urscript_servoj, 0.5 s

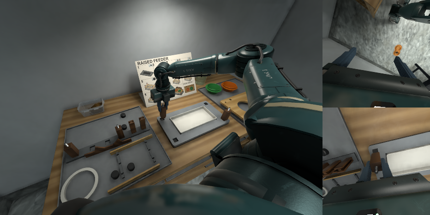R joints 100 58 -113 96 -87 75 47, 472 -325 116, 0 -1 -100, -17 -99 1, 27. L joints 117 104 -86 133 106 -115 132, 237 409 283, 1 0 -100, -98 -18 -1, 110. Torso joints 405. Base. Head -35 42. Camera 97 -48 540, 61 -43 -67, -58 -82 0
servoj([1.7418, 1.0070, -1.9785, 1.6824, -1.5134, 1.3089, 0.8226]) # right
rq_move(192) # right
servoj([2.0341, 1.8201, -1.5072, 2.3184, 1.8487, -2.0136, 2.3058]) # left
rq_move(0) # left
set_torso([0.405])
set_base([0.000, 0.000, 0.0000])
set_head([-0.6172, 0.7326])

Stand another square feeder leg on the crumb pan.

servoj([1.7178, 0.9941, -1.9777, 1.6555, -1.5158, 1.2832, 0.8107]) # right
rq_move(255) # right
set_base([0.000, 0.000, 0.0001])
